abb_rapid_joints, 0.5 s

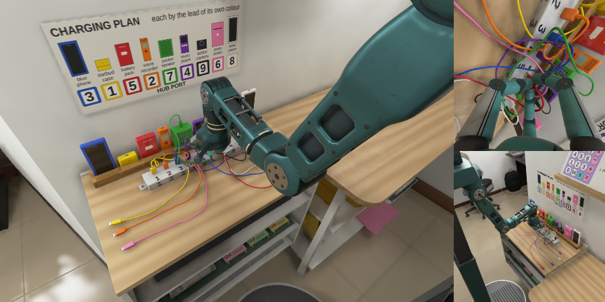R joints -1 14 91 2 -111 1, 532 16 79, 56 3 -82, 83 -1 56, 4, tips 0 -2 146, 12 7 151, -13 8 151. Torso joints 782. Base. Camera 10 283 592, 61 -42 -67, -55 -83 1
MoveAbsJ [-1.4,14.3,90.9,1.7,-110.8,1.2], vmax, fine, tool0;
g_MoveTo 4.4;
Set_thumb [0.0,-2.2,146.0];
Set_index [12.1,7.0,150.9];
Set_middle [-13.3,7.7,150.9];
Set_torso [781.8];
Set_base [0.0,0.0,0.0];

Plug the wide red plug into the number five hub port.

MoveAbsJ [-2.2,18.2,83.4,1.5,-107.3,1.7], vmax, fine, tool0;
g_MoveTo 18.2;
Set_thumb [0.0,9.7,137.9];
Set_index [-18.8,-11.0,126.7];
Set_middle [17.7,-10.3,127.7];
